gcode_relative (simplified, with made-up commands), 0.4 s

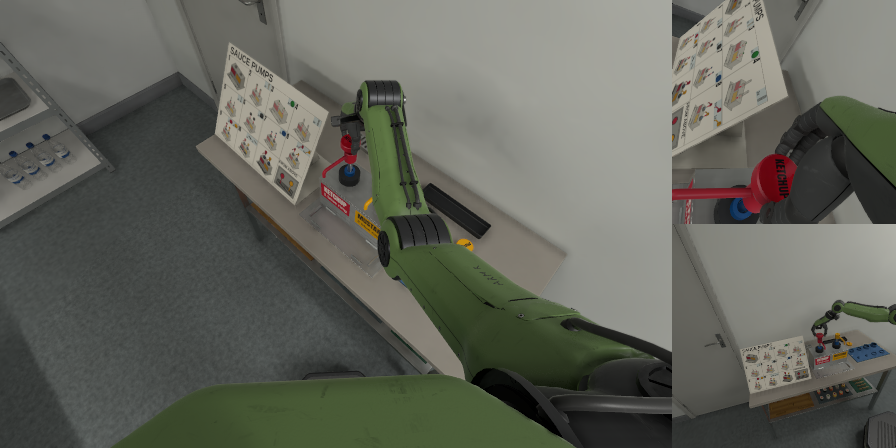R 696 -65 287, -3 2 -100, 98 19 -2, 47, tips 15 16 125, 24 78 125, 6 78 125, -10 41 64. Base. Camera 117 -3 878, 50 -2 -87, -4 -100 0

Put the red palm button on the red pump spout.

G91 G1 X-0.3 Y-0.5 Z-17.7 A-0.1 B0.1 C-0.1 S43.1
